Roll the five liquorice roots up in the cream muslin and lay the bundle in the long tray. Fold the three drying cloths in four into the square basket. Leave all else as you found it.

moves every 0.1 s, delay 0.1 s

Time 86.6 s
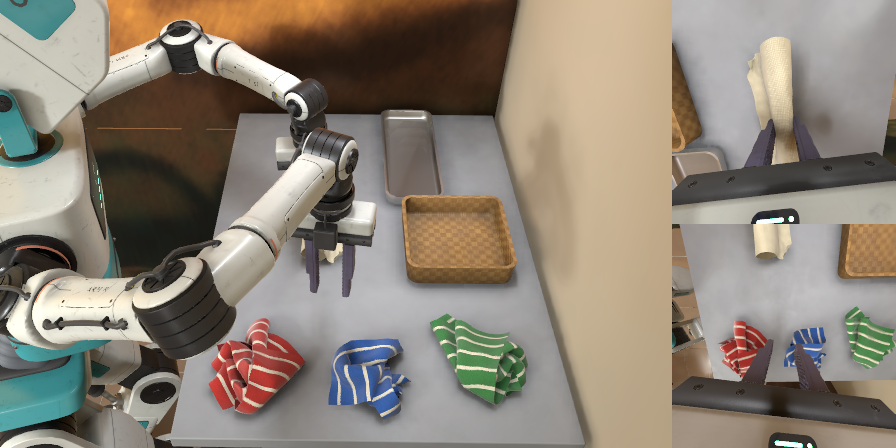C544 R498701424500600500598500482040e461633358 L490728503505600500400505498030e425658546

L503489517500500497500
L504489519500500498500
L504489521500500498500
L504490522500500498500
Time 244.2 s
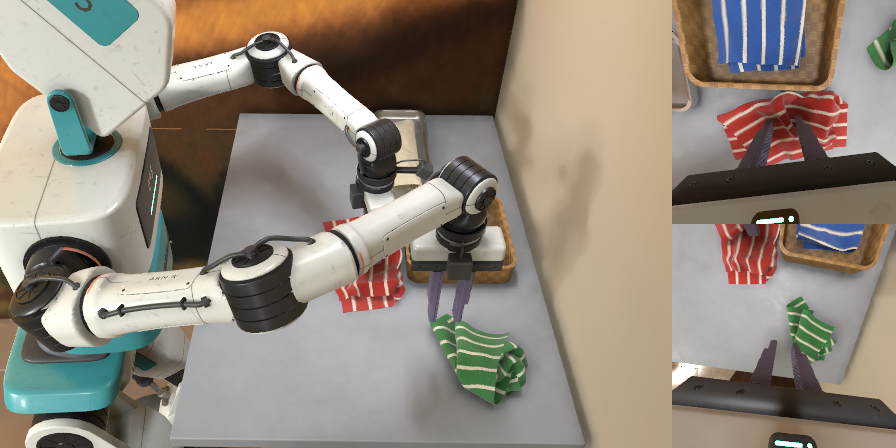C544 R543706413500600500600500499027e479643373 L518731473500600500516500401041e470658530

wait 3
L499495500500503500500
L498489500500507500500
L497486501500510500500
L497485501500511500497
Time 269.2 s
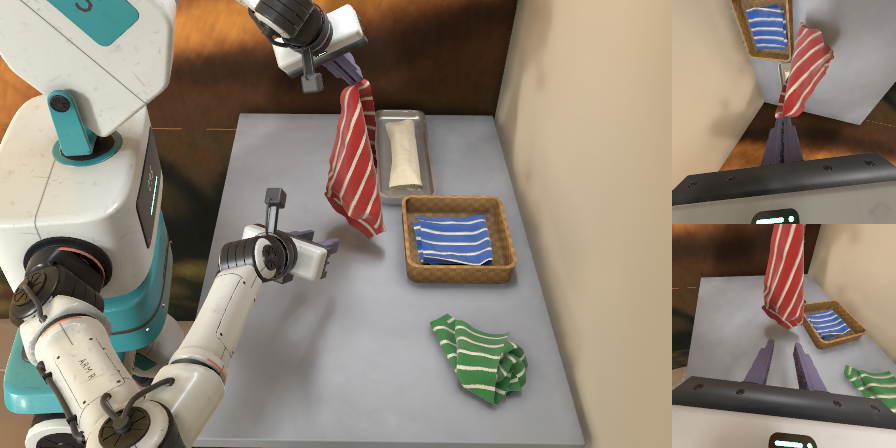C544 R495698449535558574590500457036e452652327 L508645492537573557412547498002e436603511

L501501499489489495500
L501502499489488495500
L501502499490488494500
L500502498490487494500e499499500
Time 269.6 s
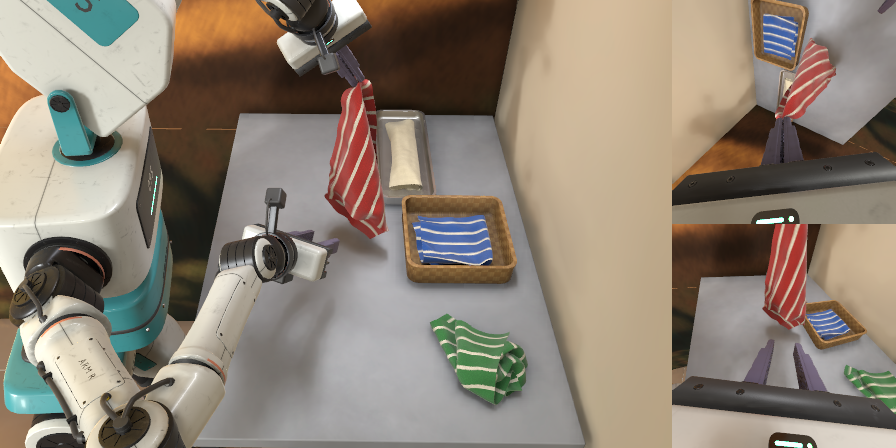C544 R495698449535558574590500457036e452652327 L509646492534579551418551475002e437604513

L500501498490486495500
L501500498490485495500
L501501498490485495500
L500502498491484495500
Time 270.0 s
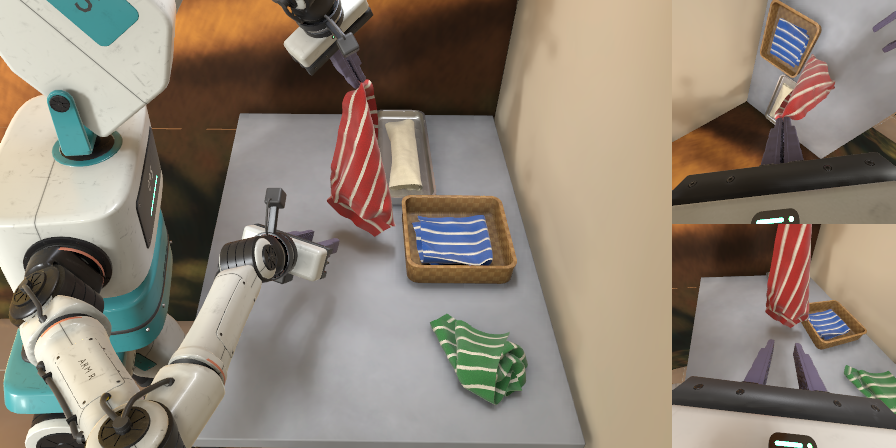C544 R495698449535558574590500457036e452652327 L509646491530584545431552450002e437604513

L500501498492484495500
L501501498493485495500
L501501498493485495500
L501501498494484495500
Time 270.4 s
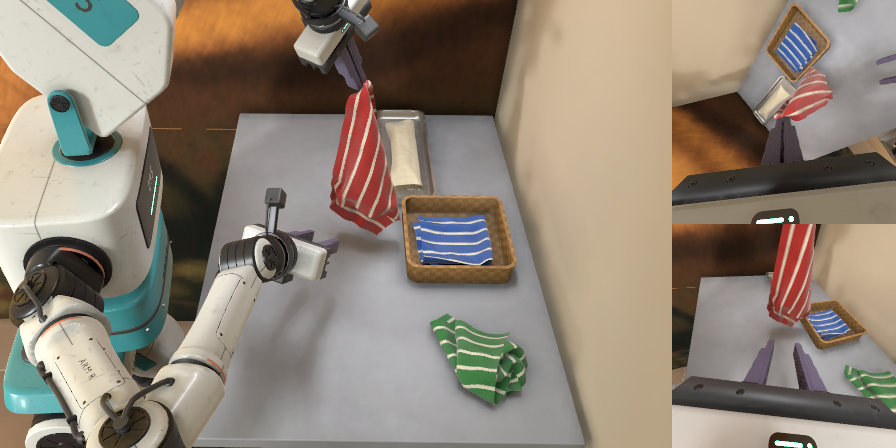C544 R495698449535558574590500457036e452652327 L509647490526587541449549429002e438605513

L500501497494484495500
L500501497494485495500
L501501498494484494500e498498495
L501501498494483494500
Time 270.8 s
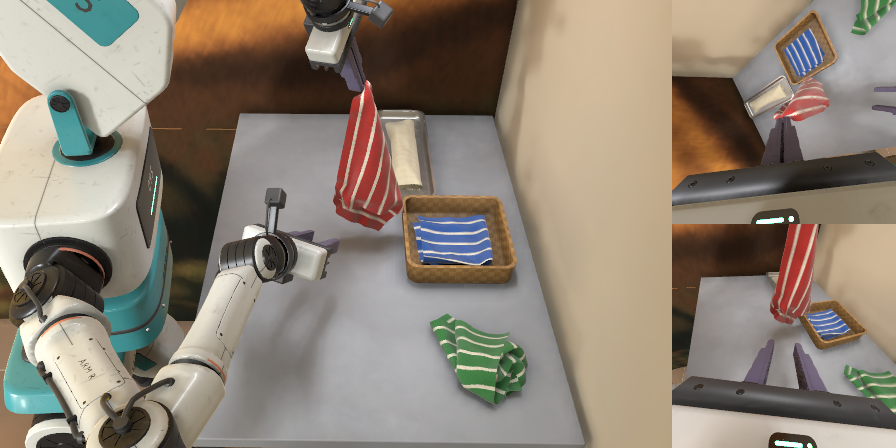C544 R495698449535558574590500457036e452651327 L510647489523589539475544414002e439605511

L500501497495484495500
L500501497495484495500
L501501498495483495500
L501501498495483495500
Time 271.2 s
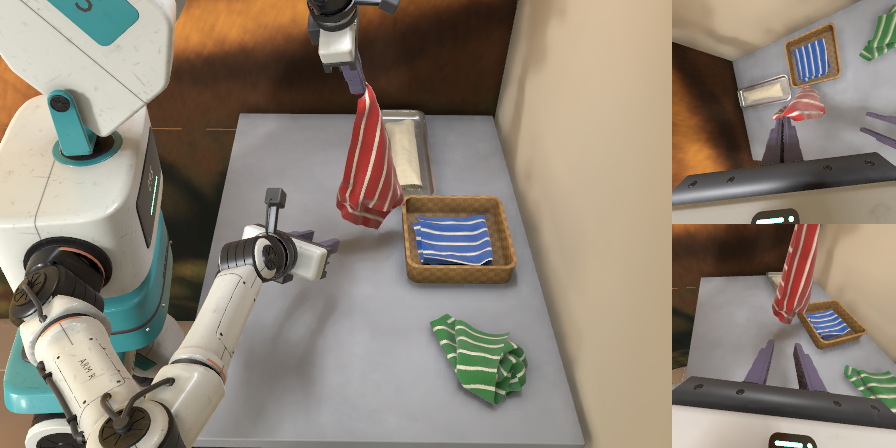C544 R495698449535558574590500457036e452651327 L510648488521591537498538408002e439605509

L500501498496484495500
L500501498496485495500
L500500498496485495500
L501500498496486496500
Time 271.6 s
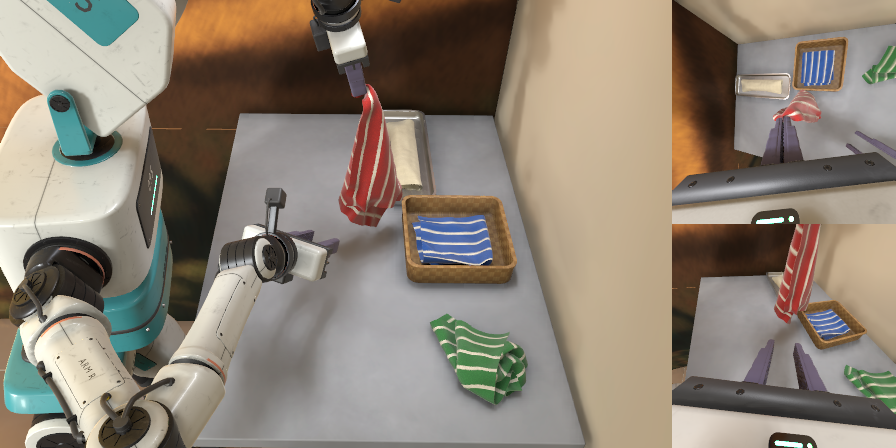C544 R495698449535558574590500457036e452651327 L510648487519591536523531408002e439605507

L501501498497487496500
L500501499497488496500
L500500499497490497500
L500500499498491497500
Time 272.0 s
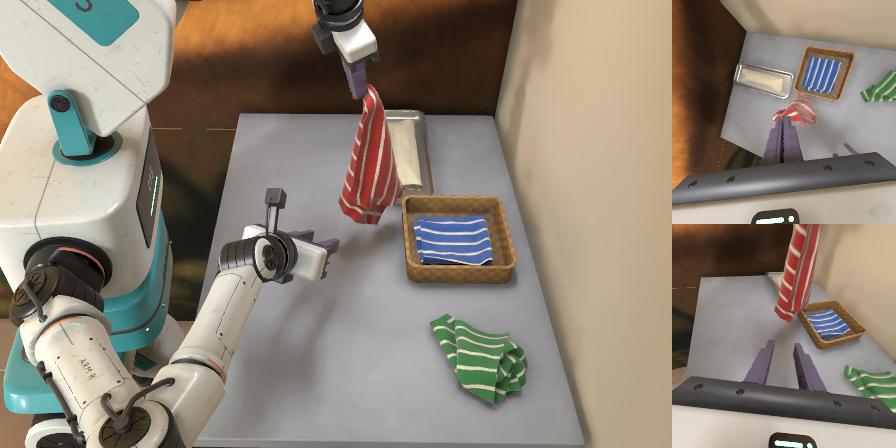C544 R495698449535558574590500457036e452651327 L510648487517592535542525413002e440605506

L501501499498492498500
hold
L500500500
hold
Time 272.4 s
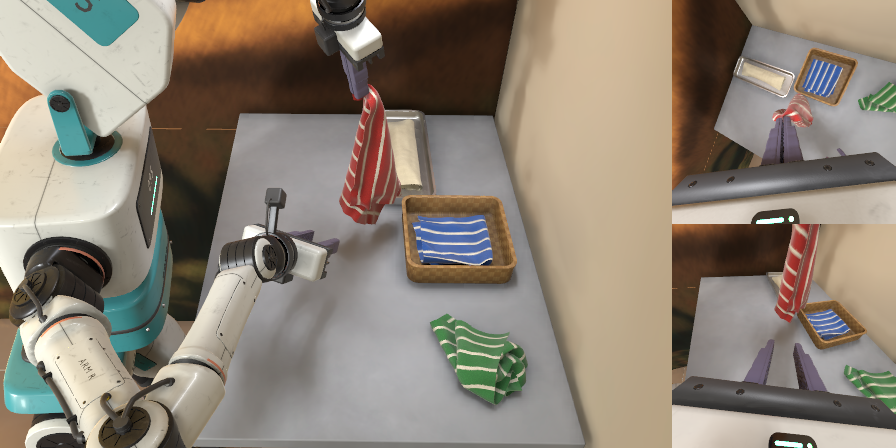C544 R495698449535558574590500457036e452651327 L510648486516593534550522416002e440606505

hold
hold
hold
hold
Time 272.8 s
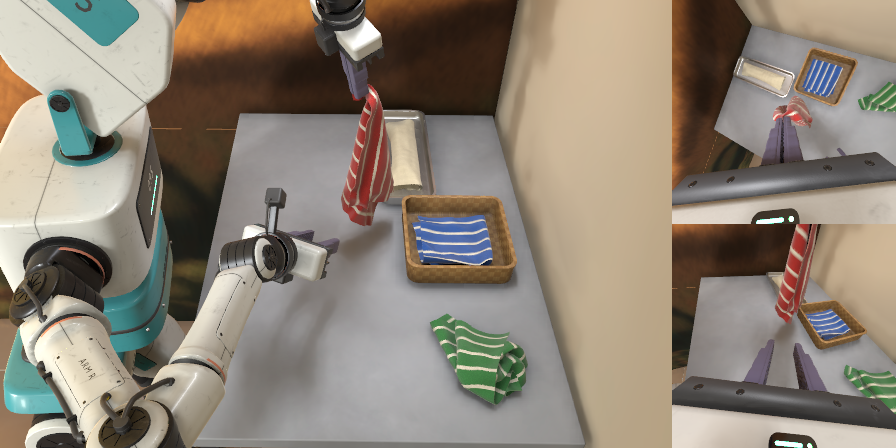C544 R495698449535558574590500457036e452651327 L510648486516593534550522416002e440606505

hold
hold
hold
hold
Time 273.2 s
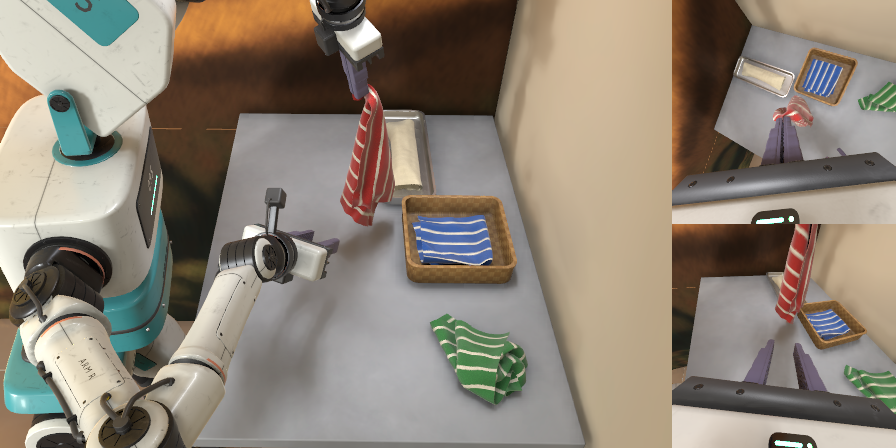C544 R495698449535558574590500457036e452651327 L510648486516593534550522416002e440606505

hold
hold
hold
hold
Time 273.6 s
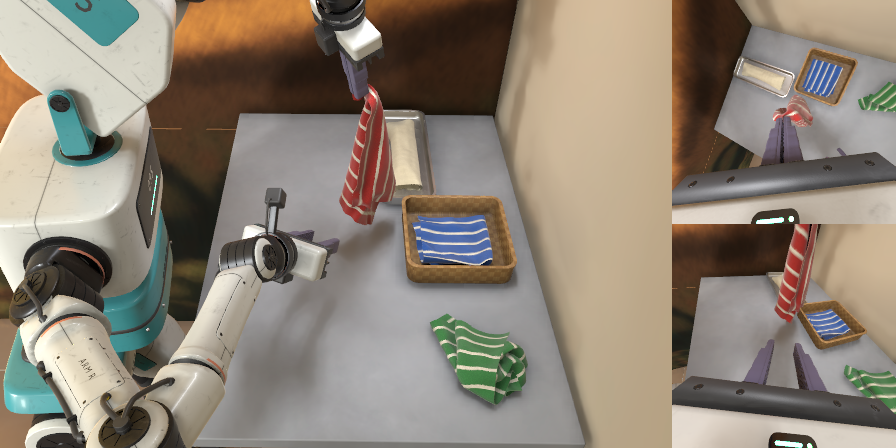C544 R495698449535558574590500457036e452651327 L510648486516593534550522416002e440606505

hold
hold
hold
hold
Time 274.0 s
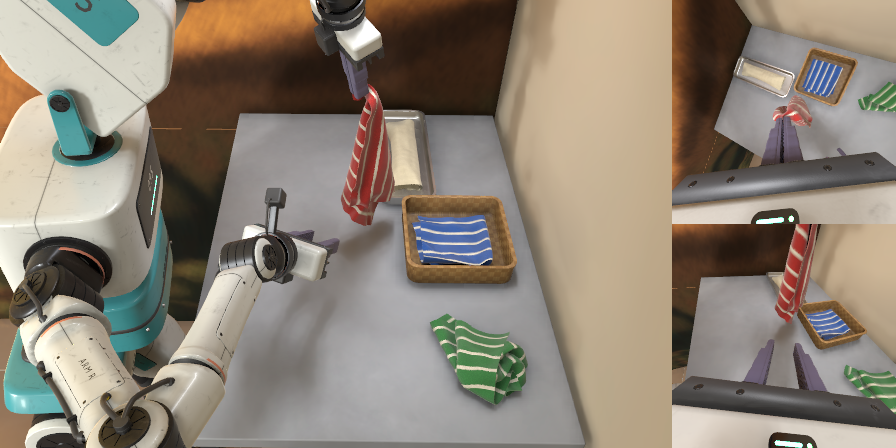C544 R495698449535558574590500457036e452651327 L510648486516593534550522416002e440606505

hold
hold
hold
hold
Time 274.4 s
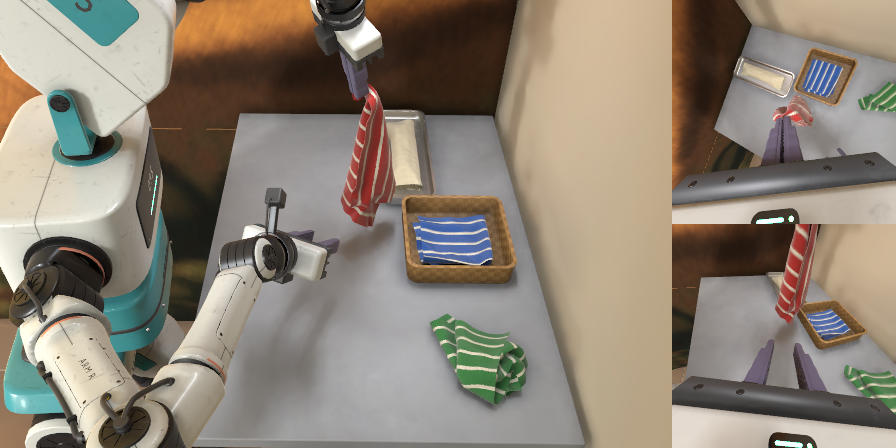C544 R495698449535558574590500457036e452651327 L510648486516593534550522416002e440606505

hold
hold
hold
hold
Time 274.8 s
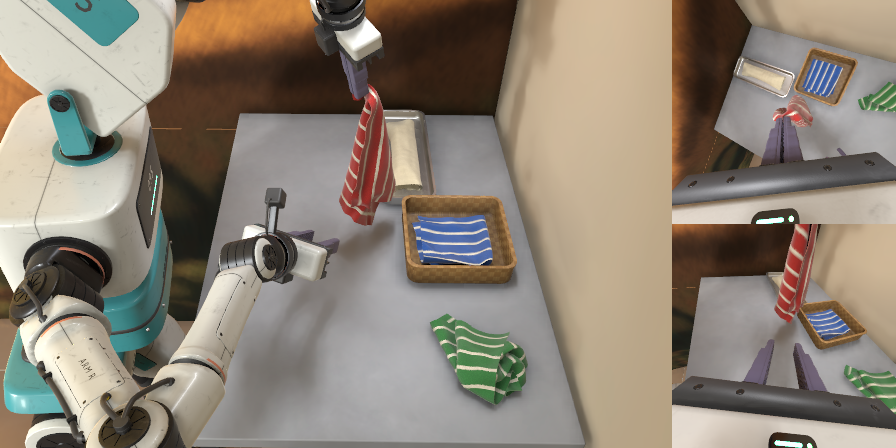C544 R495698449535558574590500457036e452651327 L510648486516593534550522416002e440606505

hold
hold
hold
hold
hold
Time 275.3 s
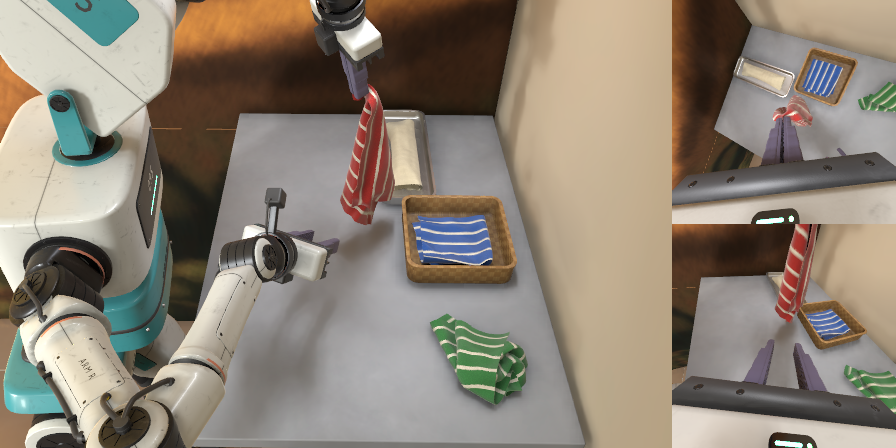C544 R495698449535558574590500457036e452651327 L510648486516593534550522416002e440606505

hold
hold
hold
hold
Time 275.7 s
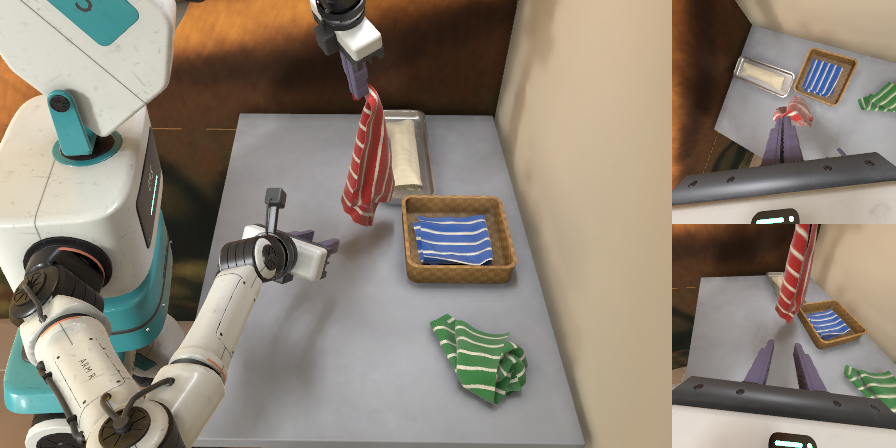C544 R495698449535558574590500457036e452651327 L510648486516593534550522416002e440606505

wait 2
R501500502501502499500
R503500505501504499500
R504500508501506499500
R504499509501507499497e512496510
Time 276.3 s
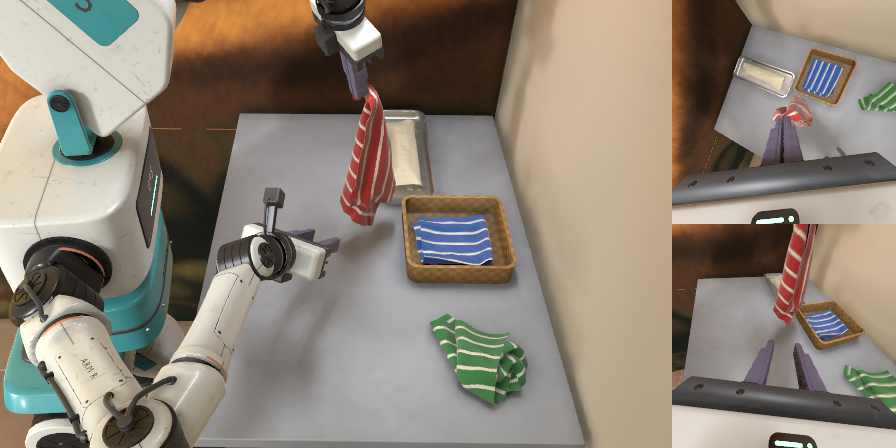C544 R495698450538557573589499454036e453651328 L510648486516593534550522416002e440606505

R504499509502508499500e513497512
R505498510502508498500
R505498511502508498500
R505498511502509498500
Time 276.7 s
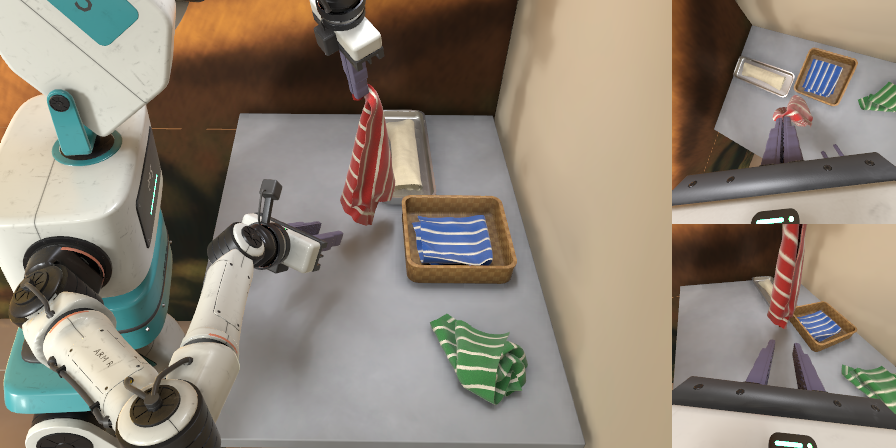C544 R497698454547554569583499444033e460651333 L510648486516593534550522416002e440606505

R505498511502509498500
R506498511503509498500
R506499511503509498500
R505499511502509498500
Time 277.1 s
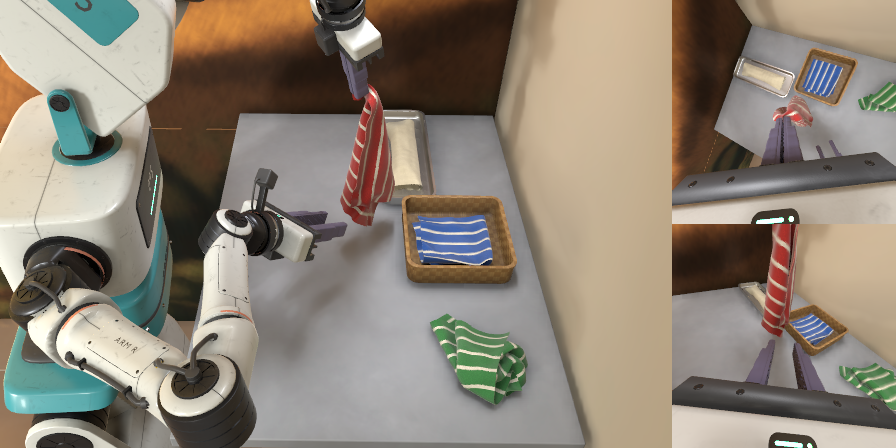C544 R500697459558551564575499434033e468652342 L510648486516593534550522416002e440606505

R505499511501509498500e517495528
R505498511502509498500
R505498510502508499500
R505499509502507499497
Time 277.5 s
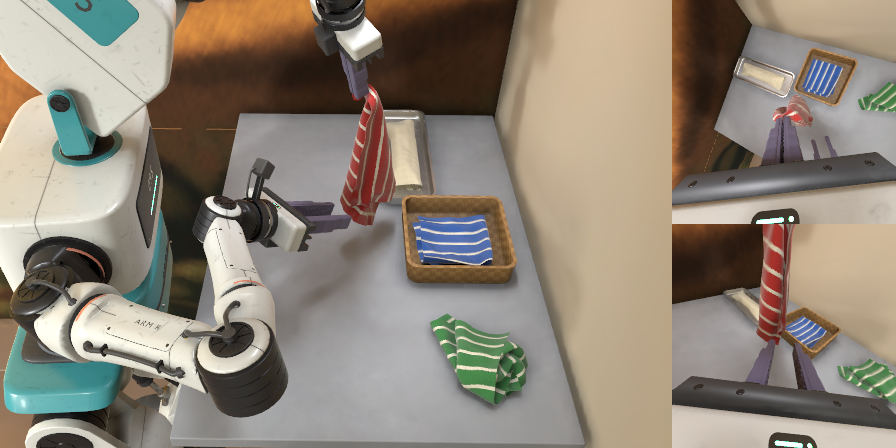C544 R502697464567547557565499424033e475651354 L510648486516593534550522416002e440606505

R504499508501507499500
R503499508501506498500
R503499506501505498500
R502500504501504499500
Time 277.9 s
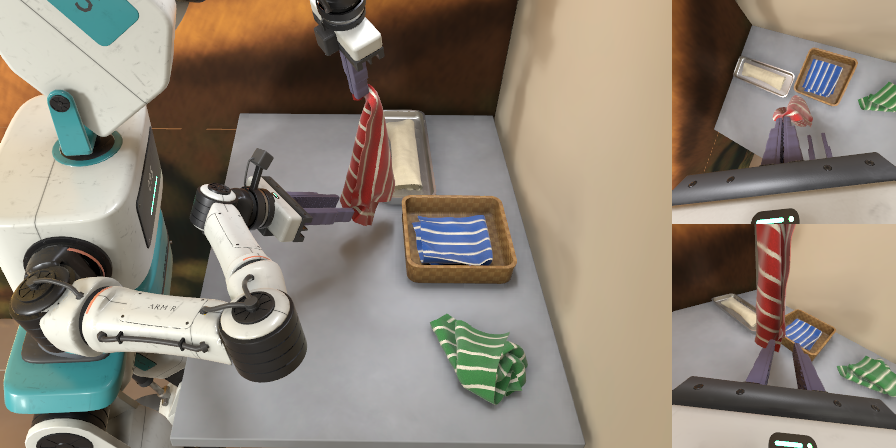C544 R504696468574545551557500418033e480651365 L510648486516593534550522416002e440606505

R501500503
hold
hold
hold
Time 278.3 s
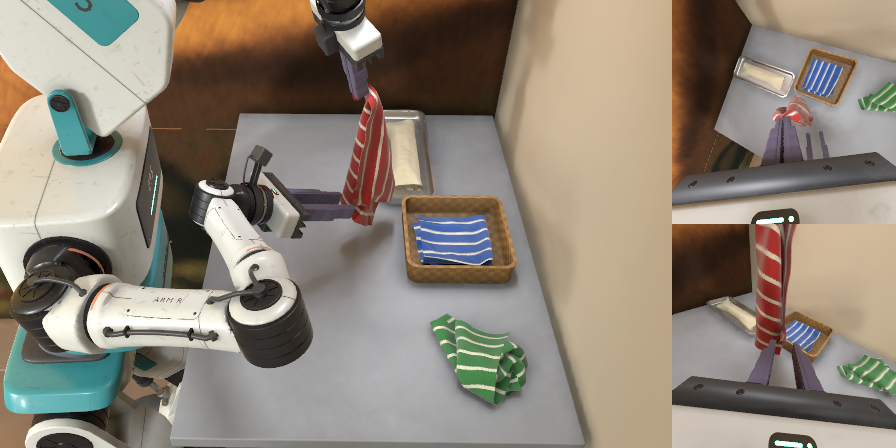C544 R505696469576544548554500416030e481652368 L510648486516593534550522416002e440606505

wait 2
R503501501
R505502503
R507504504
R507504505
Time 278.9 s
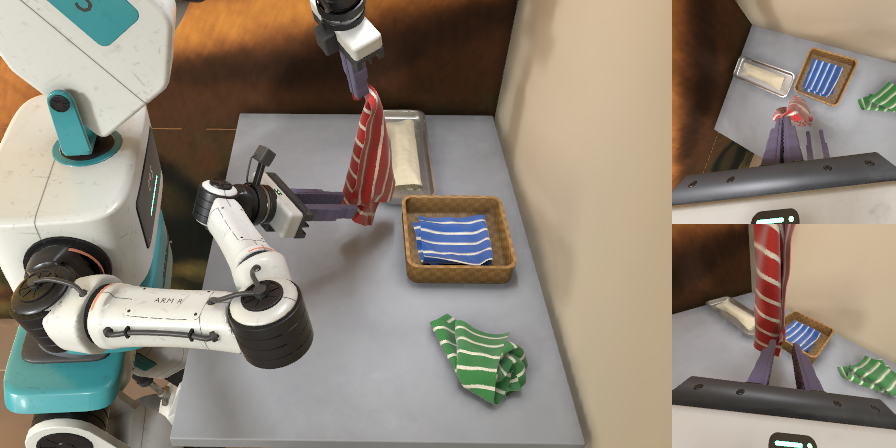C544 R506697470576544548554500416030e481652369 L510648486516593534550522416002e440606505

R507504505
R508504505e501501503
R508504505e501501503
R507503505e501501503
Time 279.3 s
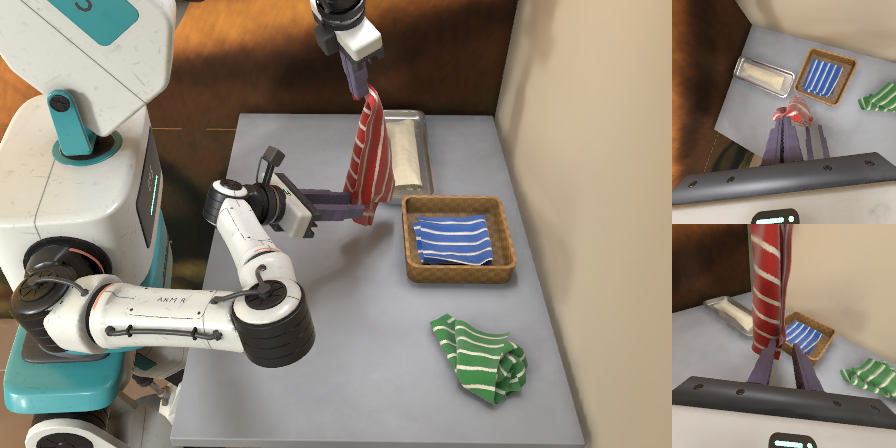C544 R510699472576544548554500416030e482654370 L510648486516593534550522416002e440606505

R505504504
R504503503
hold
R501500500
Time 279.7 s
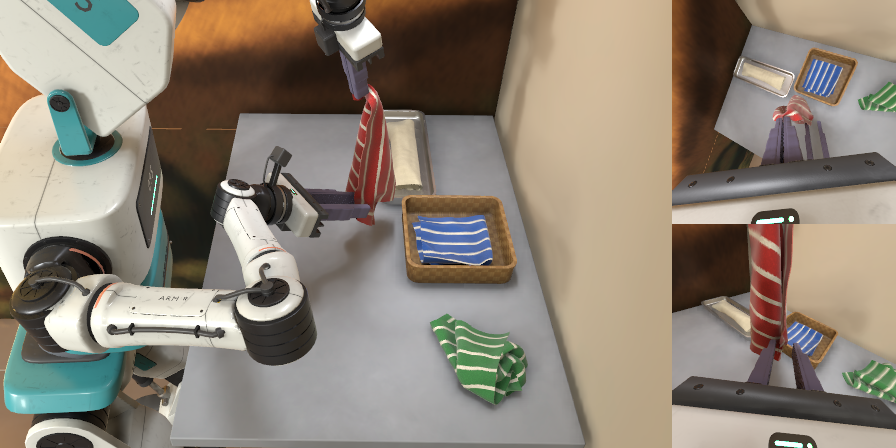C544 R512700474576544548554500416030e482654371 L510648486516593534550522416002e440606505

hold
hold
hold
hold
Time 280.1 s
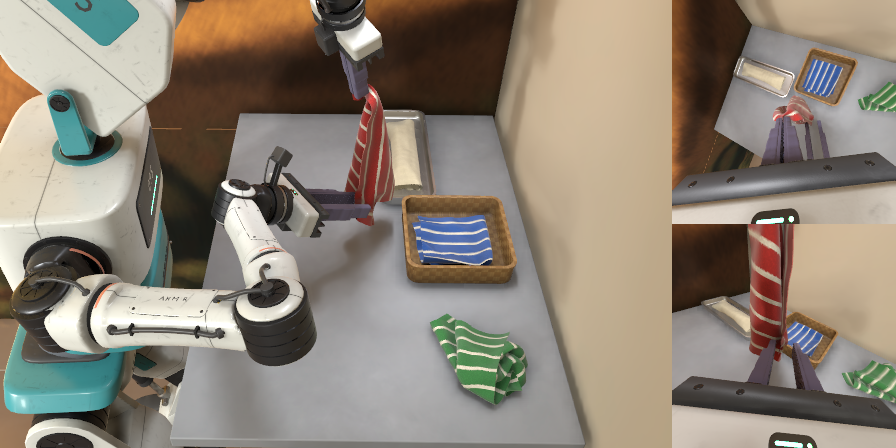C544 R512700474576544548554500416030e482654371 L510648486516593534550522416002e440606505

hold
hold
hold
hold
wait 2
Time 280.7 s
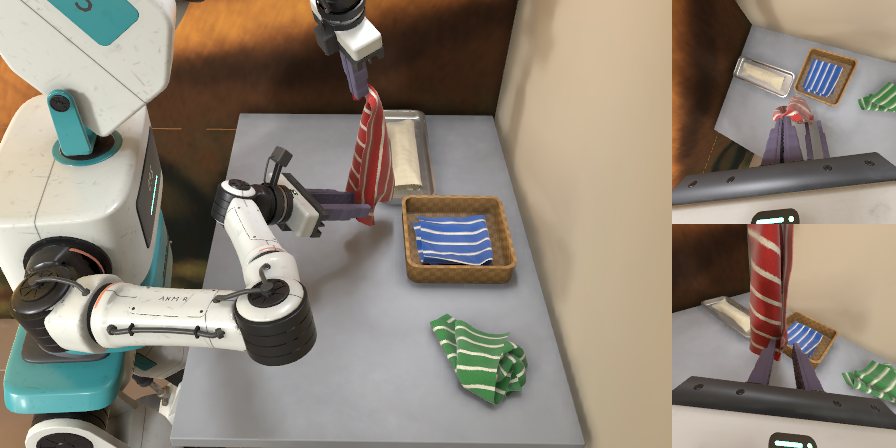C544 R512700474576544548554500416030e482654371 L510648486516593534550522416002e440606505

hold
R500500500500500500483
hold
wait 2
R500500500500500500487
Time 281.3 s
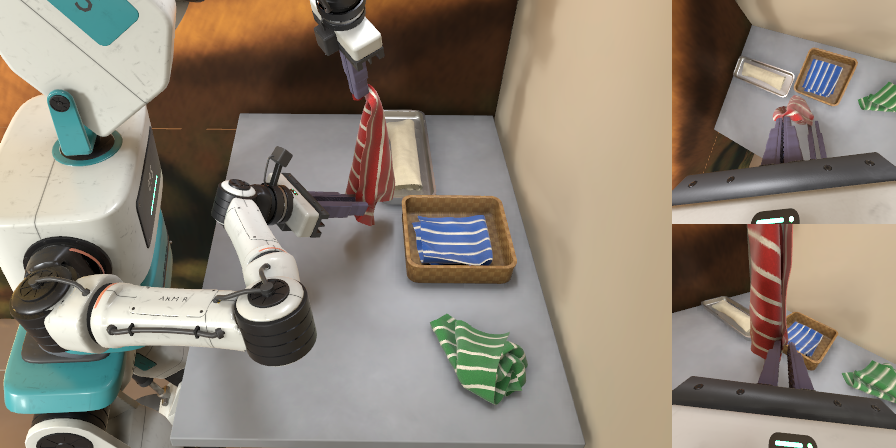C544 R512700474576544548554500416013e482654371 L510648486516593534550522416002e440606505

hold
hold
hold
hold
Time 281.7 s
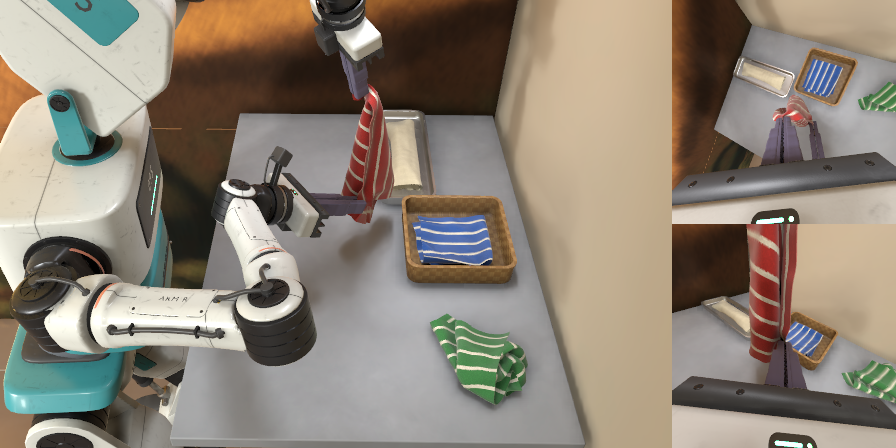C544 R512700474576544548554500416002e482654371 L510648486516593534550522416002e440606505

hold
hold
hold
hold
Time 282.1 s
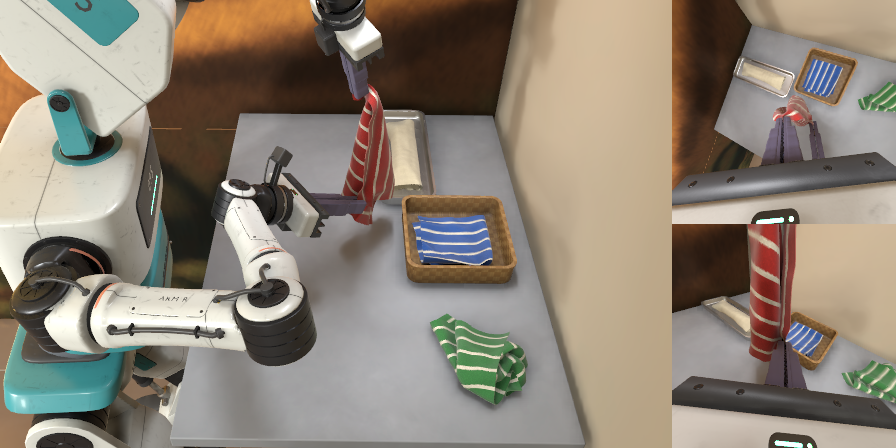C544 R512700474576544548554500416002e482654371 L510648486516593534550522416002e440606505

hold
hold
hold
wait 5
R498500497498499501500 L498500501500503501500
